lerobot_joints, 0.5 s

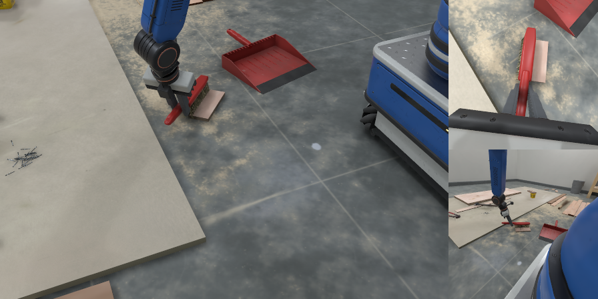R joints 27 69 94 -47 31 -31, 856 -487 51, -25 -29 -92, -74 67 -1, 22. Camera 1173 648 880, -28 -71 -64, -92 38 -2
{"j1.pos": 27.2, "j2.pos": 69.3, "j3.pos": 93.8, "j4.pos": -46.9, "j5.pos": 31.0, "j6.pos": -31.1, "grip.pos": 17}

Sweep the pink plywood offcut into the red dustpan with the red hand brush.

{"j1.pos": 25.2, "j2.pos": 67.0, "j3.pos": 104.5, "j4.pos": -30.6, "j5.pos": 29.5, "j6.pos": -9.8, "grip.pos": 9}
